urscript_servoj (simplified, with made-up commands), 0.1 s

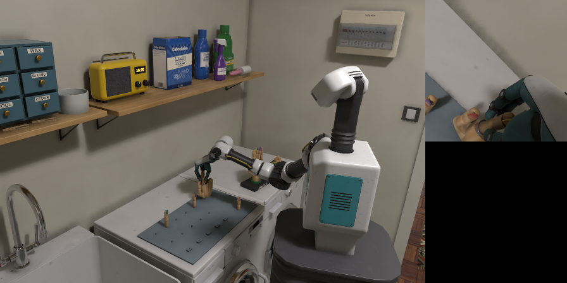R joints 27 40 78 34 -71 2, 537 -523 978, -1 -1 -100, 98 -18 -1, 10, tips 14 33 124, 24 58 125, 6 58 125, -10 42 56, -22 42 51. Torso joints 430. Base. Camera 141 981 1761, 21 -91 -35, -97 -24 3
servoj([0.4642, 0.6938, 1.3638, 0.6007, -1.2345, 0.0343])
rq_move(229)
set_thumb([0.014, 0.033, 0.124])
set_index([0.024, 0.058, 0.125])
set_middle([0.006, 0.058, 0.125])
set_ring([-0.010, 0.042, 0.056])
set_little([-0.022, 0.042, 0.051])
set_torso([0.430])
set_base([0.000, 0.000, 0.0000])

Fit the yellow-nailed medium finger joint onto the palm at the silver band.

servoj([0.4620, 0.6965, 1.3687, 0.6033, -1.2364, 0.0370])
rq_move(225)
set_thumb([0.014, 0.031, 0.124])
set_index([0.024, 0.060, 0.125])
set_middle([0.006, 0.060, 0.125])
set_ring([-0.010, 0.042, 0.057])
set_little([-0.021, 0.041, 0.051])
set_base([0.000, 0.000, 0.0001])
